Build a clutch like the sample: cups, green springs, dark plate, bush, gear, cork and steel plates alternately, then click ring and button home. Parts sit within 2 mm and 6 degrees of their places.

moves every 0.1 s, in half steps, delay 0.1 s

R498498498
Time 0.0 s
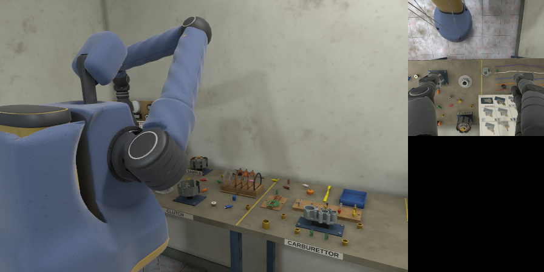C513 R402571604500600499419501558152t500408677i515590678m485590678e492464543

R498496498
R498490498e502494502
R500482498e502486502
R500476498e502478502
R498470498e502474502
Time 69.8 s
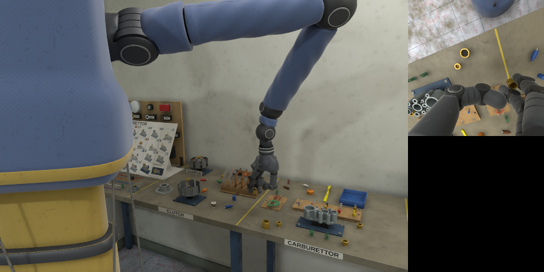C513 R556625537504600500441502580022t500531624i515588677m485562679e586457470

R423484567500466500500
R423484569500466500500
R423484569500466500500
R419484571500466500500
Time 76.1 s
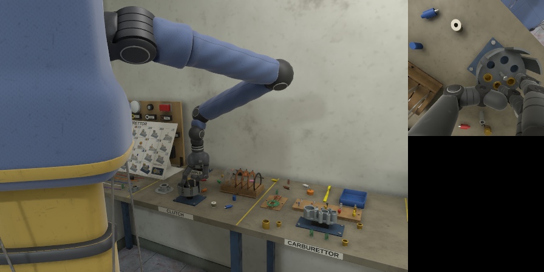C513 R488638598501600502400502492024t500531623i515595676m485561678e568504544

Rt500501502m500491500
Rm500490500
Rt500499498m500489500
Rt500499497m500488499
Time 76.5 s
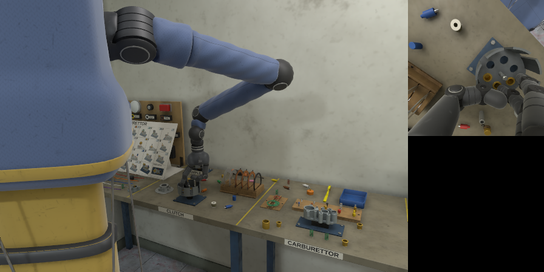C513 R487637598501600502400501492023t500532625i515595676m485560678e568504544

Rm500487499
Rm500487499
Rm500486499
Rt500500501
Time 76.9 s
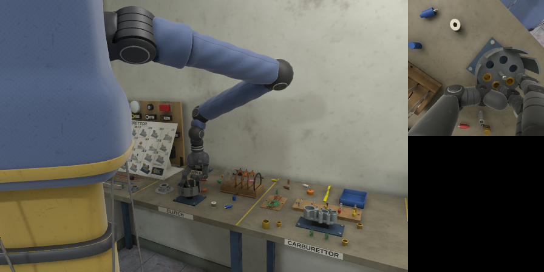C513 R487637598501600502400501492023t500531622i515595676m485559678e568504544

R502486496
R502454496t500500502
R508426492
R518414480500504500500t500501502m500503501
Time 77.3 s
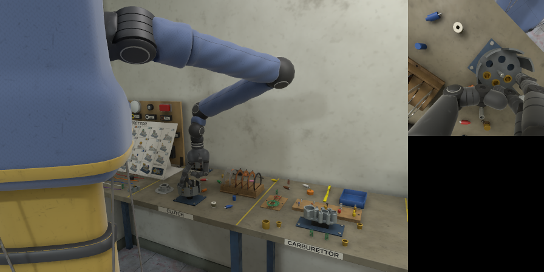C513 R488631598501600503400501492018t500531624i515595676m485548677e569503543

R537426463500506500500m500510501
R559456443500508498500t500499498m500511501
R573484429500510498500t500499497
R581496423498512500500
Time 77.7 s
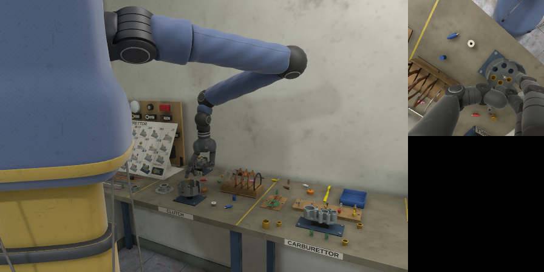C513 R498619589502600503400502497022t500531624i515595676m485556678e577493531

R581496421498512500500
R579496423500510500500
R579496423500510500500t500500501
R579496425500510500500
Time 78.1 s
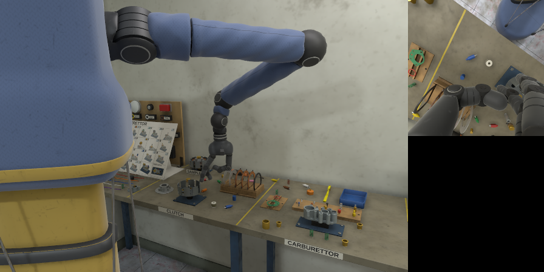C513 R517619573502600502400502505023t500531622i515595676m485558678e584482510

R579496425500510500500t500500502
R581496423500512500500t500501502
R579496423500512500500t500501502e504442408
R581496421500512500500
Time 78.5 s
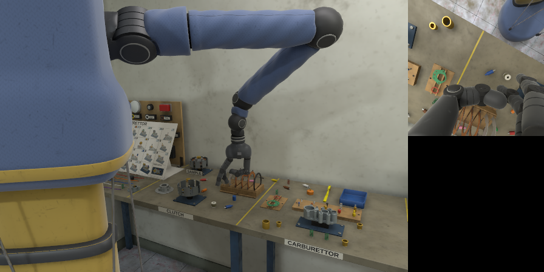C513 R535619557502600502401502514023t500531624i515595676m485558678e587469490

R579496423500510500500t500499498
R579496421500510500500t500499497
R579494423500512500500
R579494421500512500500e487452434
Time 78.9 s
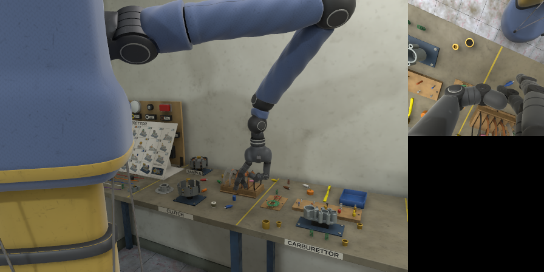C513 R552618540502600502402501522023t500531623i515595676m485558678e587457472

R579496423500510498500e487458436
R579496423502510498500t500500501e485460444
R579496423500512500500e485464454
R579496421500512500500t500500502e485468458
